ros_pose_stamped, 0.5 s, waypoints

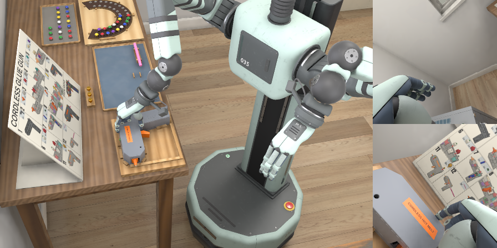R 485 -179 53, 1 0 -100, 87 -49 1, 40, tips 14 3 105, 14 74 106, 6 38 52, -8 36 46. L 418 311 305, 0 0 -100, -100 0 0, 81, tips 13 10 103, 18 -89 104, 3 -90 105, -11 -90 102. Base. Camera 1031 609 1096, -49 -48 -73, -73 68 4
right_pose: {position: {x: 0.4850, y: -0.1788, z: 0.0531}, orientation: {x: 0.862, y: 0.507, z: 0.004, w: 0.004}}
right_gripper: {position: 0.0401}
right_thumb: {thumb_x: 0.0142, thumb_y: 0.0031, thumb_z: 0.1051}
right_index: {index_x: 0.0141, index_y: 0.0739, index_z: 0.1060}
right_middle: {middle_x: 0.0055, middle_y: 0.0378, middle_z: 0.0524}
right_ring: {ring_x: -0.0084, ring_y: 0.0360, ring_z: 0.0464}
left_pose: {position: {x: 0.4184, y: 0.3105, z: 0.3051}, orientation: {x: 0.706, y: -0.708, z: 0.000, w: 0.001}}
left_gripper: {position: 0.0806}
left_thumb: {thumb_x: 0.0126, thumb_y: 0.0103, thumb_z: 0.1033}
left_index: {index_x: 0.0177, index_y: -0.0890, index_z: 0.1043}
left_middle: {middle_x: 0.0034, middle_y: -0.0895, middle_z: 0.1053}
left_ring: {ring_x: -0.0105, ring_y: -0.0901, ring_z: 0.1021}
base: {forward: 0.0000, left: 0.0000, turn_left: 0.000}

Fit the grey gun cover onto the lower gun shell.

right_pose: {position: {x: 0.4861, y: -0.1792, z: 0.0531}, orientation: {x: 0.867, y: 0.499, z: 0.003, w: 0.003}}
right_gripper: {position: 0.0244}
right_thumb: {thumb_x: 0.0160, thumb_y: 0.0387, thumb_z: 0.0992}
right_index: {index_x: 0.0158, index_y: 0.0402, index_z: 0.0996}
right_middle: {middle_x: 0.0055, middle_y: 0.0373, middle_z: 0.0531}
right_ring: {ring_x: -0.0083, ring_y: 0.0351, ring_z: 0.0472}
left_pose: {position: {x: 0.4186, y: 0.3104, z: 0.3052}, orientation: {x: 0.707, y: -0.707, z: -0.001, w: 0.000}}
base: {forward: -0.0003, left: -0.0003, turn_left: 0.000}
